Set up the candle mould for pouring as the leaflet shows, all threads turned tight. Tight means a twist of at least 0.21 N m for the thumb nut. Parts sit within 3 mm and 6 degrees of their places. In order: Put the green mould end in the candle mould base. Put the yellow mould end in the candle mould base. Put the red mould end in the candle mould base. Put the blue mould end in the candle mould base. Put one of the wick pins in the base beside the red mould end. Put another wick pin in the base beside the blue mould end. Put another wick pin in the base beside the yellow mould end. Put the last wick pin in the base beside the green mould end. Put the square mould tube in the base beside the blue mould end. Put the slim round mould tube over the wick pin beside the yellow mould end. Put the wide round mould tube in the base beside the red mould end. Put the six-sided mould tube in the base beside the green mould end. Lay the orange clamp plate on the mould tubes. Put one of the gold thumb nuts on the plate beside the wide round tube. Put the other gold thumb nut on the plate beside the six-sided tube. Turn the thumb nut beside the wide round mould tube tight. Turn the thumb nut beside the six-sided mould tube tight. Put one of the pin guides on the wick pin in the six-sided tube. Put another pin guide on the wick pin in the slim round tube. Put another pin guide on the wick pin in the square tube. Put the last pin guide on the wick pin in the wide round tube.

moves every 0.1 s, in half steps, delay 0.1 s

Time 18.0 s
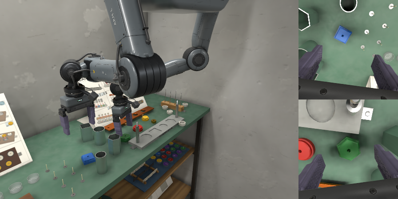C521 R471619458510599496463500407094e551534468 L434590414500600500435500424094e494527363

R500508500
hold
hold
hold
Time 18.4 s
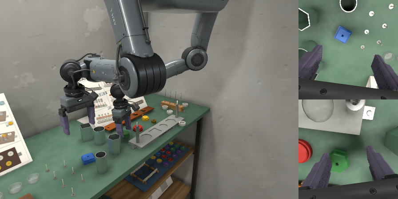C521 R471622458509599496463500407067e549534468 L434590414500600500435500424094e494527363

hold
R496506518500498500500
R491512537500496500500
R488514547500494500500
